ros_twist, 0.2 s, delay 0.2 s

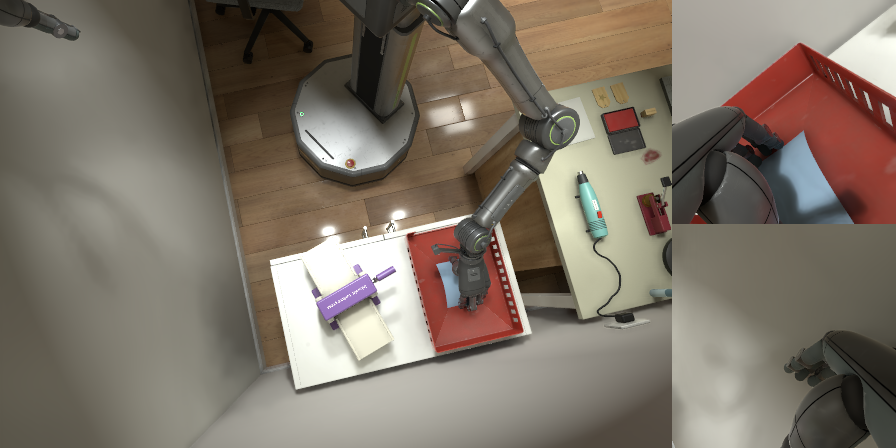R 706 67 891, 0 0 -100, 100 0 0, 114, tips 18 -13 147, 25 124 148, 5 125 149, -15 125 145, -33 123 122. L 324 770 16, 0 4 -100, -52 -86 -4, 114, tips 17 22 143, 25 -124 148, 4 -126 147, -15 -117 145, -33 -117 126. Camera 615 543 1415, -10 -12 -99, -73 69 -1

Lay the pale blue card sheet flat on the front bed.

right_twist: {linear: {x: 0.000, y: 0.000, z: 0.000}, angular: {x: 0.00, y: 0.00, z: 0.00}}
right_gripper: {position: 0.114}
right_thumb: {thumb_x: 0.000, thumb_y: 0.000, thumb_z: 0.000}
right_index: {index_x: 0.000, index_y: 0.000, index_z: 0.000}
right_middle: {middle_x: 0.000, middle_y: 0.000, middle_z: 0.000}
right_ring: {ring_x: 0.000, ring_y: 0.000, ring_z: 0.000}
right_little: {little_x: 0.000, little_y: 0.000, little_z: 0.000}
left_twist: {linear: {x: 0.001, y: 0.003, z: 0.009}, angular: {x: 0.00, y: 0.00, z: 0.00}}
left_gripper: {position: 0.105}
left_thumb: {thumb_x: -0.001, thumb_y: -0.010, thumb_z: 0.003}
left_index: {index_x: 0.000, index_y: 0.000, index_z: 0.000}
left_middle: {middle_x: 0.000, middle_y: 0.007, middle_z: 0.005}
left_ring: {ring_x: 0.001, ring_y: 0.008, ring_z: 0.000}
left_little: {little_x: 0.000, little_y: 0.000, little_z: 0.000}
